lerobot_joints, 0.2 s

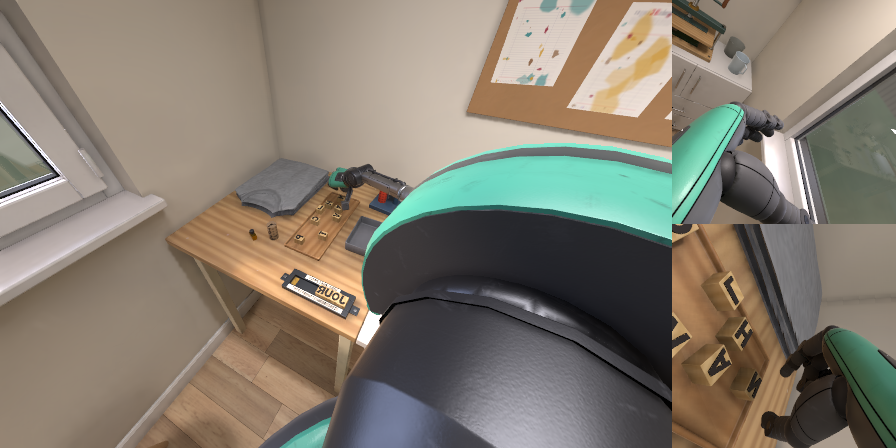R joints 25 58 -22 49 58 -22 -44, 507 -707 63, 12 -61 -78, 98 18 1, 26, tips 15 18 124, 15 75 126, 6 44 74, -10 40 66, -22 40 59. L joints 69 97 -18 139 49 -112 154, 346 445 625, 94 24 -24, 28 -95 14, 96, tips 15 12 123, 21 -106 124, 4 -106 125, -13 -107 122, -28 -104 102. Torso joints 344. Base. Head -52 42. Camera 68 -66 607, 43 -59 -68, -79 -61 3
{"right_j1.pos": 25.2, "right_j2.pos": 57.8, "right_j3.pos": -22.1, "right_j4.pos": 48.6, "right_j5.pos": 57.8, "right_j6.pos": -22.5, "right_j7.pos": -43.8, "right_grip.pos": 27, "right_thumb_x.pos": 15.2, "right_thumb_y.pos": 18.4, "right_thumb_z.pos": 124.0, "right_index_x.pos": 14.9, "right_index_y.pos": 74.8, "right_index_z.pos": 125.5, "right_middle_x.pos": 6.4, "right_middle_y.pos": 43.6, "right_middle_z.pos": 73.8, "right_ring_x.pos": -9.9, "right_ring_y.pos": 40.1, "right_ring_z.pos": 66.0, "right_little_x.pos": -21.6, "right_little_y.pos": 39.5, "right_little_z.pos": 59.3, "left_j1.pos": 69.3, "left_j2.pos": 97.0, "left_j3.pos": -18.3, "left_j4.pos": 138.8, "left_j5.pos": 49.5, "left_j6.pos": -112.2, "left_j7.pos": 154.3, "left_grip.pos": 100, "left_thumb_x.pos": 15.0, "left_thumb_y.pos": 12.0, "left_thumb_z.pos": 123.1, "left_index_x.pos": 21.1, "left_index_y.pos": -105.6, "left_index_z.pos": 124.2, "left_middle_x.pos": 4.0, "left_middle_y.pos": -106.2, "left_middle_z.pos": 125.3, "left_ring_x.pos": -12.6, "left_ring_y.pos": -106.9, "left_ring_z.pos": 121.5, "left_little_x.pos": -28.2, "left_little_y.pos": -104.4, "left_little_z.pos": 102.2, "t1.pos": 344.0, "forward.pos": 0.0, "left.pos": 0.0, "turn_left.pos": 0.0, "pan.pos": -52.4, "tilt.pos": 41.7}

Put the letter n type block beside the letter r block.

{"right_j1.pos": 25.0, "right_j2.pos": 57.7, "right_j3.pos": -22.1, "right_j4.pos": 48.7, "right_j5.pos": 57.5, "right_j6.pos": -22.4, "right_j7.pos": -43.5, "right_grip.pos": 27, "right_thumb_x.pos": 15.3, "right_thumb_y.pos": 17.9, "right_thumb_z.pos": 124.0, "right_index_x.pos": 14.8, "right_index_y.pos": 74.6, "right_index_z.pos": 125.5, "right_middle_x.pos": 6.4, "right_middle_y.pos": 43.6, "right_middle_z.pos": 74.0, "right_ring_x.pos": -9.9, "right_ring_y.pos": 40.1, "right_ring_z.pos": 66.2, "right_little_x.pos": -21.3, "right_little_y.pos": 39.4, "right_little_z.pos": 58.6, "left_j1.pos": 69.3, "left_j2.pos": 97.0, "left_j3.pos": -18.3, "left_j4.pos": 138.8, "left_j5.pos": 49.5, "left_j6.pos": -112.2, "left_j7.pos": 154.3, "left_grip.pos": 100, "left_thumb_x.pos": 15.0, "left_thumb_y.pos": 11.9, "left_thumb_z.pos": 123.1, "left_index_x.pos": 21.1, "left_index_y.pos": -105.6, "left_index_z.pos": 124.2, "left_middle_x.pos": 4.0, "left_middle_y.pos": -106.2, "left_middle_z.pos": 125.3, "left_ring_x.pos": -12.6, "left_ring_y.pos": -106.9, "left_ring_z.pos": 121.5, "left_little_x.pos": -28.2, "left_little_y.pos": -104.3, "left_little_z.pos": 102.2, "t1.pos": 344.0, "forward.pos": 0.1, "left.pos": 0.0, "turn_left.pos": 0.0, "pan.pos": -52.4, "tilt.pos": 41.7}
